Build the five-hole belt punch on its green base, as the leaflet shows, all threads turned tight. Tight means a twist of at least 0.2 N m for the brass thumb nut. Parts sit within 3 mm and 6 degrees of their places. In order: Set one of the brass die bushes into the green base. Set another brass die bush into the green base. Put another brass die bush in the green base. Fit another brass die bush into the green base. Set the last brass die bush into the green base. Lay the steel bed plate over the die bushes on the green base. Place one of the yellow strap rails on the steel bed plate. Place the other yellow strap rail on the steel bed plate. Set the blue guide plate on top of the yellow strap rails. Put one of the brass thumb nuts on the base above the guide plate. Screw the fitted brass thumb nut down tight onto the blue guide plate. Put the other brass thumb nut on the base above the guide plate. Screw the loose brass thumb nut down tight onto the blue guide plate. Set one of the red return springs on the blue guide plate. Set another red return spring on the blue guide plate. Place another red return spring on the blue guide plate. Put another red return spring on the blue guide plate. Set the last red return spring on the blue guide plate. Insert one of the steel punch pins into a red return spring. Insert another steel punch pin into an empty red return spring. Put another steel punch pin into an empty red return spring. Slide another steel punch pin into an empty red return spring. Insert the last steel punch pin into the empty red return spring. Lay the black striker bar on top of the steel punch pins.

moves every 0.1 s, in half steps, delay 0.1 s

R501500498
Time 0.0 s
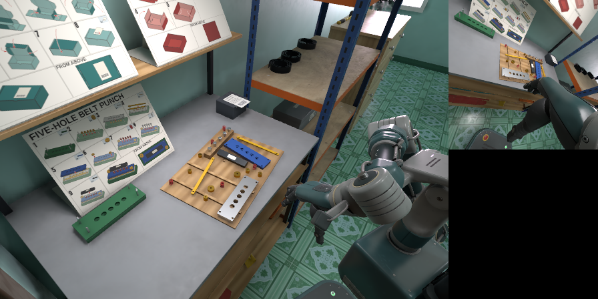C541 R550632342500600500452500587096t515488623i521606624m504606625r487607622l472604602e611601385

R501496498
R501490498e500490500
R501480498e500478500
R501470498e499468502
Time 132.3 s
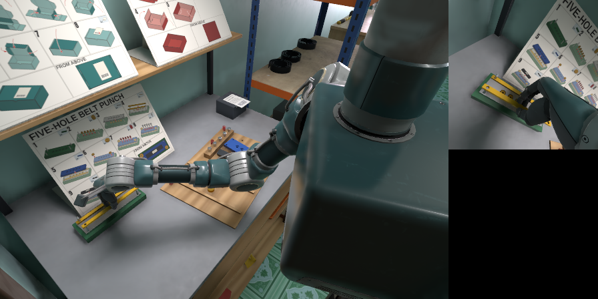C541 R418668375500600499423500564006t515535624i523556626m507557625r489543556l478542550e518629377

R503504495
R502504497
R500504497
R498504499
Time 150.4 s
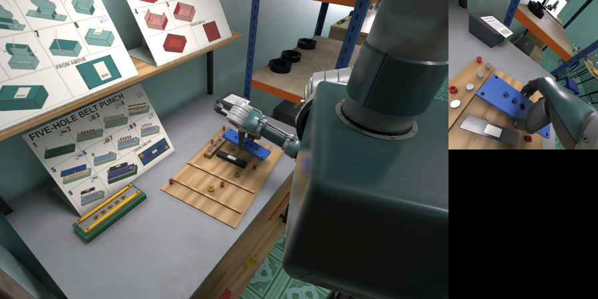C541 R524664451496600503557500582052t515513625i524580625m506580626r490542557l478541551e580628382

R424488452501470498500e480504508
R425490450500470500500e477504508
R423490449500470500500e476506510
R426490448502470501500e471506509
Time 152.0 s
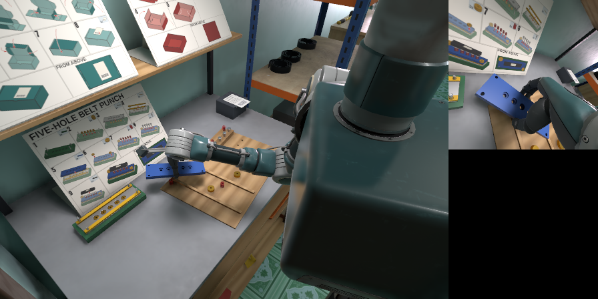C541 R460662410497600502473497596052t515513625i524580625m506580626r490542556l478542551e550632386

R425490447500470500500e445496495
R425490450500470500500e445494495
R425490450502470501500e445494495
R425490450502470501500e444492493
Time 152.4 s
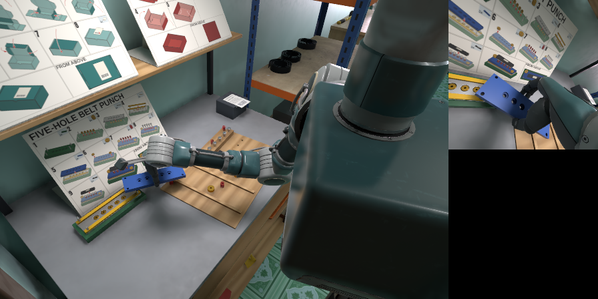C541 R446662400498600502455498589052t515513625i524580625m506580626r490542556l478542551e538632385

R426490448500470500500t501534491m500483494e442490492
R426490448500470500500e441488490
R426490448500470500500e441486490
R430490451502472501500e442484489
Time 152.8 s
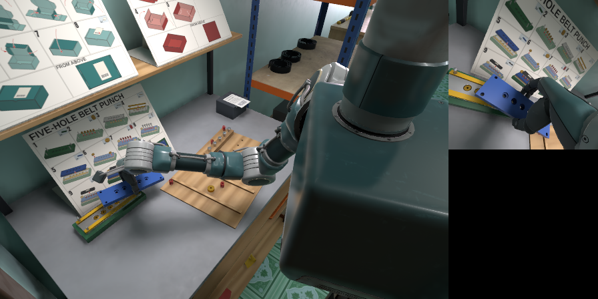C541 R428662389498600502435498576052t514513624i524580625m506580626r490542556l478542551e526630382

R434492454502474501500e446482487
R452502467500480500500e462486488
R472512478500488500500e477492491
R490510490t504534492
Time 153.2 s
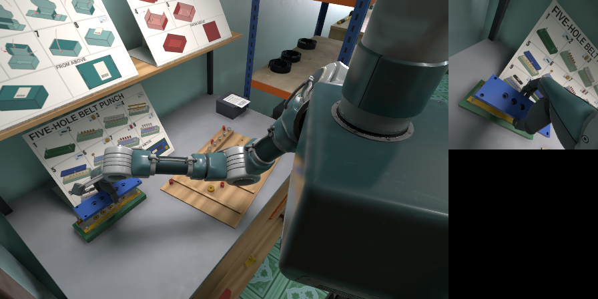C541 R414662380498600502422497562052t514513624i524580625m507580625r490542556l478542551e516627379

hold
hold
hold
hold
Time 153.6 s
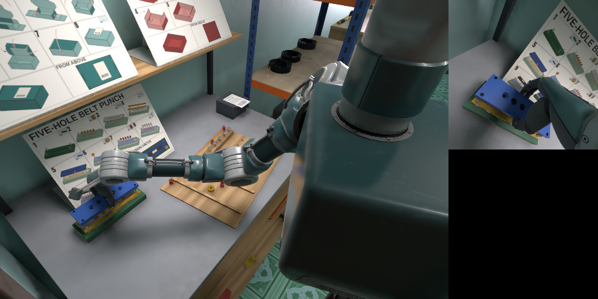C541 R412664379498600502421498561052t515513624i524580625m507580625r490542556l478542551e515627379

hold
R502492497
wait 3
R503496495504500498500
R505500493505500496500
R503502495504500498500
R501500498503500500500
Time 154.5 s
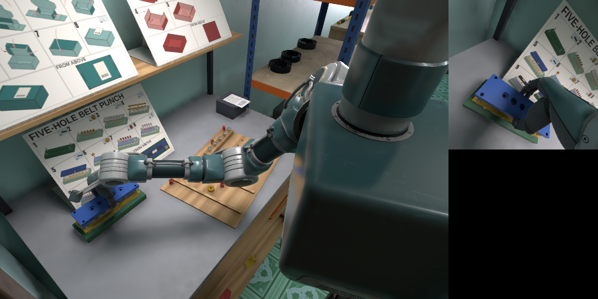C541 R413665379500600503421498561052t515513624i524580625m507580625r490542556l478542551e514627378

R502498497
R502498497
R502498497
R500498497
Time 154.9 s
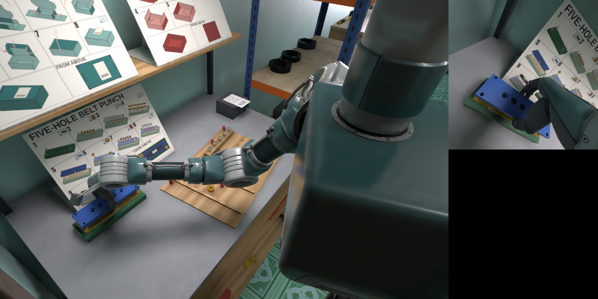C541 R413667379500600504421497561052t515513624i524580625m507580625r490542556l478542551e515627378

R500498497
R500498500
R503498500
R504498498
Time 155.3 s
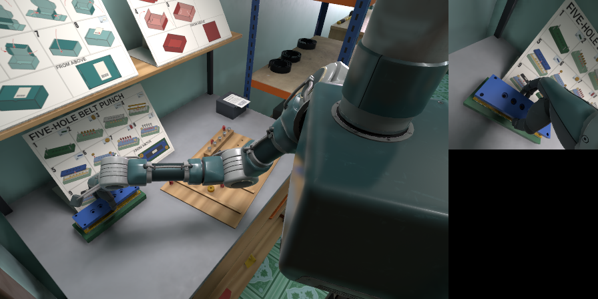C541 R413668379500600504421497561052t515513624i524580625m507580625r490542556l478542551e514627378

R502498497
R502498497
R502498497
hold
